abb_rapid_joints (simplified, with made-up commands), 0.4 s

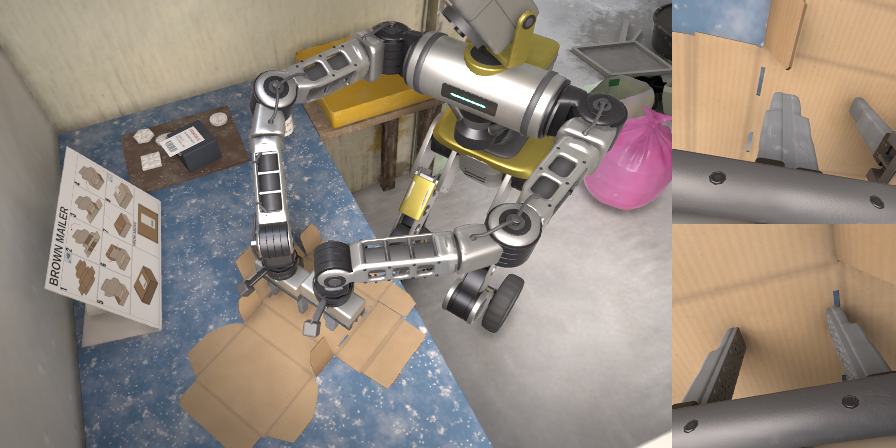R joints 95 20 -119 68 106 -67 44, 543 -141 14, 0 0 -100, -1 -100 0, 66. L joints 85 0 -87 49 -95 85 -132, 558 -11 72, 4 -6 -100, -1 -100 6, 0. Torso joints 256. Base. Camera 887 305 975, -46 -40 -79, -60 80 -5
T_ROB_R: MoveAbsJ [95.2,20.4,-118.7,67.8,105.6,-67.3,43.5], v10, fine, tool0;
T_ROB_R: g_MoveTo 65.8;
T_ROB_L: MoveAbsJ [84.8,0.3,-86.7,49.0,-95.3,85.3,-132.1], v10, fine, tool0;
T_ROB_L: g_MoveTo 0.0;
Set_torso [255.6];
Set_base [0.0,0.0,0.0];

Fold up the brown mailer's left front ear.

T_ROB_R: MoveAbsJ [93.9,20.0,-119.1,66.9,105.4,-66.5,43.0], v20, fine, tool0;
T_ROB_R: g_MoveTo 66.2;
T_ROB_L: MoveAbsJ [83.3,18.1,-88.2,82.2,-95.9,87.9,-116.2], v400, fine, tool0;
T_ROB_L: g_MoveTo 0.1;
